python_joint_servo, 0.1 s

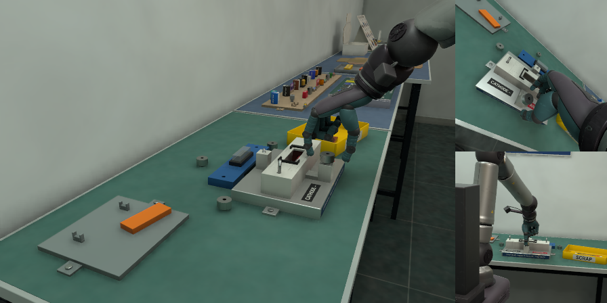R joints 13 12 0 114 37 24 -54, 518 -43 81, 0 0 -100, 98 19 0, 34, tips 15 13 124, 15 81 126, 6 44 74, -10 40 66, -22 39 60. Torso joints 556. Camera 269 613 346, 56 -75 -36, -80 -60 0
arm.servo_j([0.221, 0.212, -0.005, 1.985, 0.647, 0.418, -0.945])
arm.gripper.move(0.034)
arm.move_thumb(0.015, 0.013, 0.124)
arm.move_index(0.015, 0.081, 0.126)
arm.move_middle(0.006, 0.044, 0.074)
arm.move_ring(-0.010, 0.040, 0.066)
arm.move_little(-0.022, 0.039, 0.060)
torso.move(0.556)

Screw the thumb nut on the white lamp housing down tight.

arm.servo_j([0.311, 0.239, 0.054, 1.952, 0.733, 0.512, -1.172])
arm.gripper.move(0.030)
arm.move_thumb(0.015, 0.018, 0.124)
arm.move_index(0.015, 0.076, 0.126)
arm.move_little(-0.022, 0.039, 0.059)
